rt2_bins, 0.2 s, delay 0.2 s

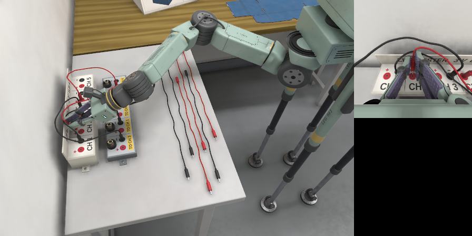R 991 132 104, 88 8 -47, 9 -100 0, 10. Base. Camera 728 667 772, -7 -61 -79, -99 12 0

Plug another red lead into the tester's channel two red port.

0 127 128 124 130 128 126 238 128 128 128
